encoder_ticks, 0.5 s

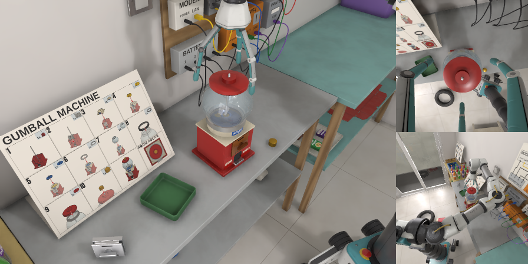R joints 108 59 -95 77 -84 101 30, 571 -379 306, 0 0 -100, -98 21 0, 163, tips 0 -89 201, 76 44 202, -76 44 202. Torso joints 377. Base. Camera 910 318 802, -25 -69 -68, -94 34 0
3276,2715,971,2919,1090,3197,2392,163,0,-89,201,76,44,202,-76,44,202,377,0,0,2048

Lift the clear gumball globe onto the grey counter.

3200,2734,961,2951,1069,3113,2402,163,0,-88,199,76,44,199,-76,44,199,377,0,0,2048
